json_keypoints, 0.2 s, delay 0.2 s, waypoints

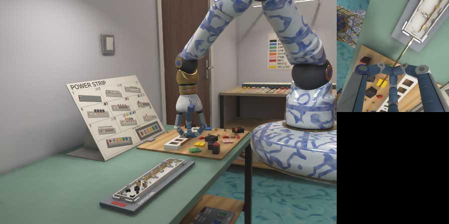R 414 134 74, -2 0 -100, 100 -2 -2, 0, tips 0 -8 133, 5 5 133, -6 5 132. Base. Camera 10 1021 348, 47 -86 -19, -88 -47 -4
{"arm": {"points": [416.8, 134.1, 193.7, 404.1, 134.1, 74.0, 424.1, 133.8, 73.5], "thumb": [0.0, -8.0, 132.8], "index": [5.4, 4.7, 132.7], "middle": [-6.4, 4.8, 132.2]}, "base": [0.0, 0.0, 0.000]}

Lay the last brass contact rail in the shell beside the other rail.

{"arm": {"points": [416.6, 238.0, 192.9, 406.1, 237.7, 73.0, 426.1, 237.4, 72.9], "thumb": [0.0, -1.0, 127.8], "index": [-3.2, -2.3, 124.8], "middle": [1.5, -1.2, 125.3]}, "base": [-0.7, 0.1, 0.001]}
